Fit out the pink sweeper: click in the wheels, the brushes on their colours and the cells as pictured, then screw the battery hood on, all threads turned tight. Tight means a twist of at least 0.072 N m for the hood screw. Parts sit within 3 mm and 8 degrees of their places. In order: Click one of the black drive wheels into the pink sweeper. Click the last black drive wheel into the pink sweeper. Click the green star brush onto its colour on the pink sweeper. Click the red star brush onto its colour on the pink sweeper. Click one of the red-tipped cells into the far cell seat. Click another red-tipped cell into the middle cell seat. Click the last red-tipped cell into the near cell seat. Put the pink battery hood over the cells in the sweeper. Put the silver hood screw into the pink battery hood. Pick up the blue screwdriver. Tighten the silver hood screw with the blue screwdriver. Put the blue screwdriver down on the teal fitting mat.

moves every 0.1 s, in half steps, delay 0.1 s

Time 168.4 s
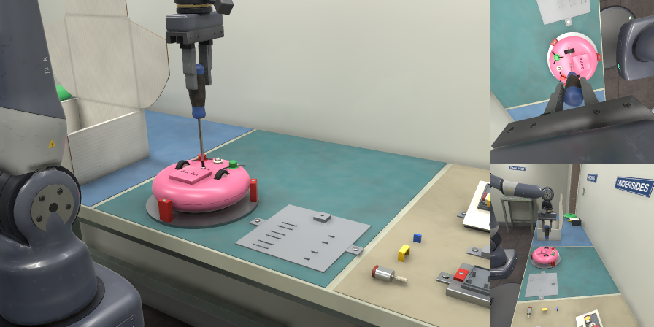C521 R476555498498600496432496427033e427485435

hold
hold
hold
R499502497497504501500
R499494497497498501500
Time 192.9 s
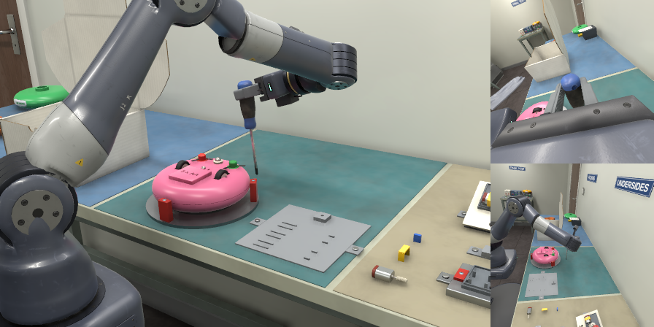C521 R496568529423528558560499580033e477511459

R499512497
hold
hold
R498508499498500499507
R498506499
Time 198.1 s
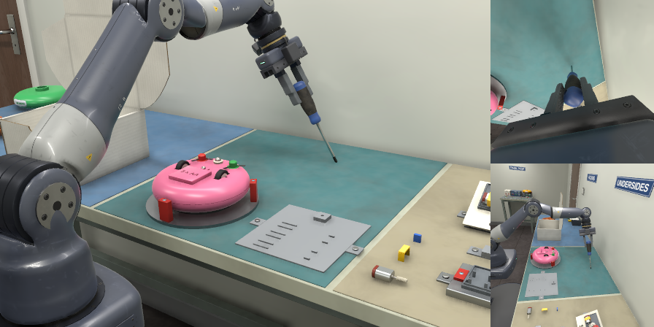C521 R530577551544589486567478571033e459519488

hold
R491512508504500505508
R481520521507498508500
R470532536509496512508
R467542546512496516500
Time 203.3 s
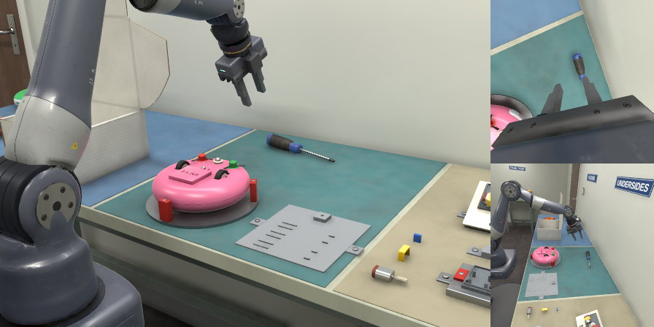C521 R502575554524590537564457564041e445496465

done
